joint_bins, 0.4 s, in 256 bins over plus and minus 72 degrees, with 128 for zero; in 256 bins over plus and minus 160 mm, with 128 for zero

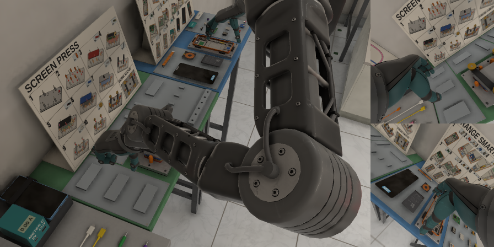R joints -67 -6 23 137 40 -39 -33, 158 -339 91, 0 0 -100, 100 0 0, 96, tips 15 -12 123, 21 106 124, 4 106 125, -13 107 122. L joints -47 75 0 131 13 -37 56, 333 329 127, 0 0 -100, -98 18 0, 60, tips 15 -9 125, 24 -84 125, 6 -84 125, -10 -40 66. Torso joints 565. Base. Camera 83 781 801, 13 -67 -73, -98 -21 2

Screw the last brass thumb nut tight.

done
